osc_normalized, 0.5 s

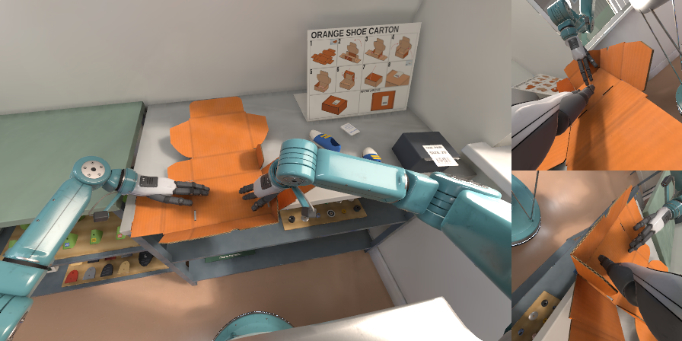R 447 -131 833, 28 -49 -82, 28 86 -42, 30, tips 56 104 74, 22 143 98, 3 155 99. L 491 162 783, 2 -18 -98, -7 98 -19, 25, tips 55 -104 74, 27 -144 96, 5 -144 111. Base. Head -10 52. Camera 150 -14 1331, 61 -11 -79, -17 -99 0

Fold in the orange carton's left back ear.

[-0.001, 0.001, -0.003, 0.000, 0.000, 0.000, 0.40, 0.000, 0.000, 0.000, 0.031, -0.001, -0.004, 0.007, 0.000, 0.002, 0.000, 0.617, 0.234, 0.201, 0.031, 0.260, 0.46, 0.000, 0.000, 0.000, 0.000, 0.000, 0.000, -0.005, -0.139, -0.101, 0.000, 0.002, 0.001, 0.000, 0.000]
